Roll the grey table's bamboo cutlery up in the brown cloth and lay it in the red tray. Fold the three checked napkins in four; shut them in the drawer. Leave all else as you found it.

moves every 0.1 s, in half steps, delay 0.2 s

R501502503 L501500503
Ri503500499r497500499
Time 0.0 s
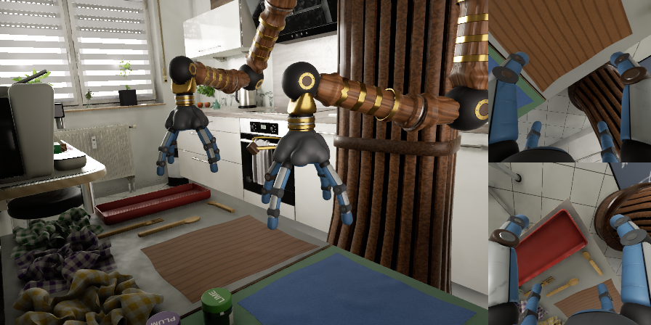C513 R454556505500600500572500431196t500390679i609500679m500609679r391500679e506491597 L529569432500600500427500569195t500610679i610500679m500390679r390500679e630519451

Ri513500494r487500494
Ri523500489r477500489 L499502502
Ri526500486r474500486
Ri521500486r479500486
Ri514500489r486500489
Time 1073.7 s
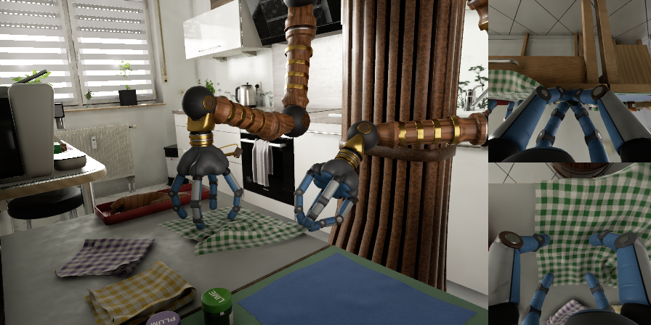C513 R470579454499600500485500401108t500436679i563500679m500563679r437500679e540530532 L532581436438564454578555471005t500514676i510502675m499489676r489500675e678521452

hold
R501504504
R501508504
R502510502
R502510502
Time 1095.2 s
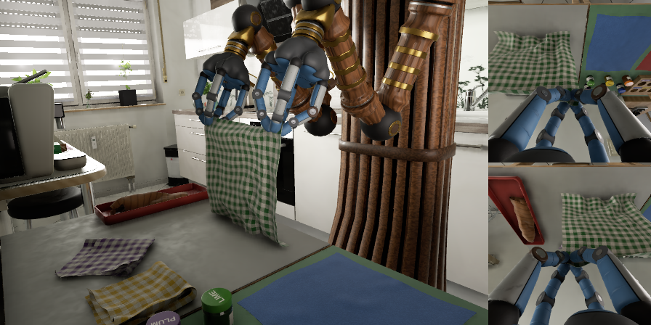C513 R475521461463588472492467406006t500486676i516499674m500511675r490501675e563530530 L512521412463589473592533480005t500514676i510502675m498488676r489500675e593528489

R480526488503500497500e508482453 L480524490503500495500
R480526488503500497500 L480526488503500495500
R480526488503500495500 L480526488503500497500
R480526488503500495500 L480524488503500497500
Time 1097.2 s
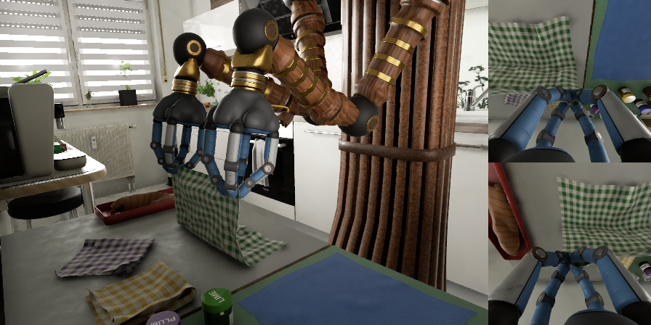C513 R454546446481597485487482402006t500486676i516499674m500511675r490501675e555517502 L491546396481597486597517484005t500514676i510502675m498488676r489500676e574522473

hold
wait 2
R502500502 L500500502
hold
L502500502
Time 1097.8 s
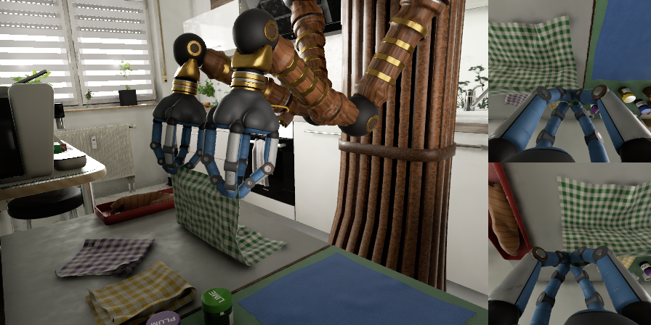C513 R454546446480597485487482402006t500486676i516499674m500511675r490501675e555517502 L491546396481597486597517484005t500514676i510502675m498488676r489500676e574522473

hold
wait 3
R500506502500502498500 L498506502
R498512502 L496512501
R496518501502500498500 L495516503502500498500
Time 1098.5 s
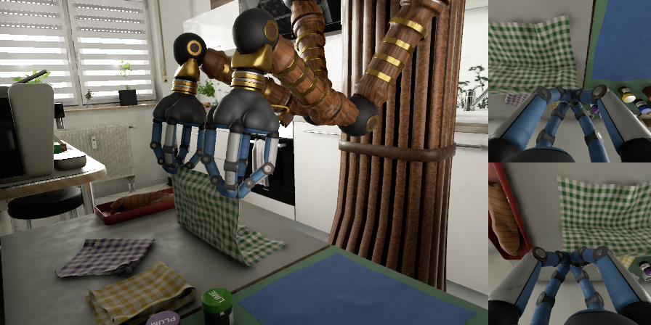C513 R454546446480597485487482402006t500486676i516499674m500511675r490501675e555517502 L491546396481597486597517484005t500514676i510502675m498488676r489500676e574522473

R498524502 L495522503
R501526504 L499526506500500498500
R506526511500500498500 L506526509
R513526517 L513526517
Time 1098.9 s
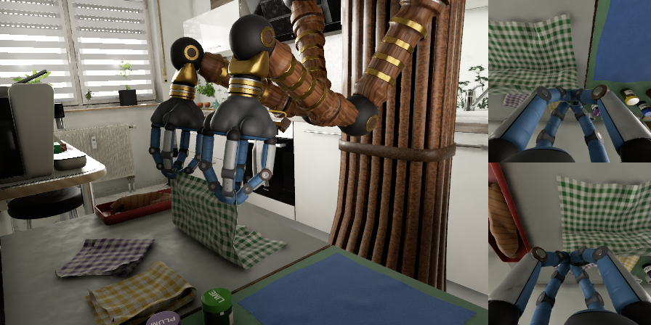C513 R453549445482597486487484402006t500486676i516499674m500511675r490501675e554517502 L490549396481597487597516484005t500514676i510502675m498488676r489500676e574522473

R516526520e507506508 L518526520
R518526522e508506510 L518524520
R519526518500500500500 L516524520
R516526520 L516524520
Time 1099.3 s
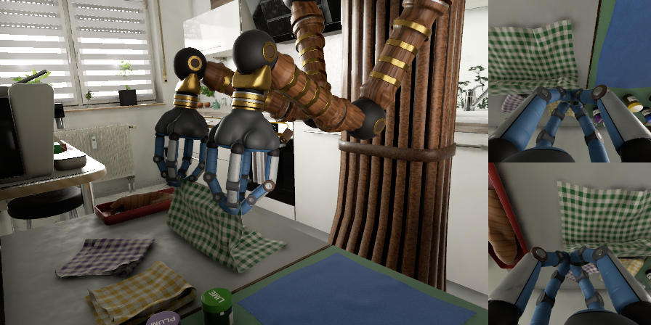C513 R455555448482598487486484402006t500486676i516499674m500511675r490501675e556520506 L492555398482597487597516484005t500514676i510502675m498488676r489500676e579525473

R516526520 L519526518
R519526518 L519526518
R521524519 L519524518
R519524518 L517524518
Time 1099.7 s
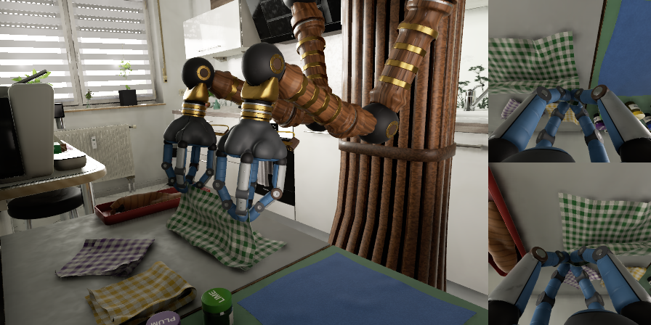C513 R459561452482597487486484402006t500486676i516499674m500511675r490501675e558525516 L496561402482597487597516484005t500514676i510502675m498488676r489500676e589529472

R519526518 L517524518
R519526518 L517524518
R518526520e504504511 L519526518
R519528516 L519526518
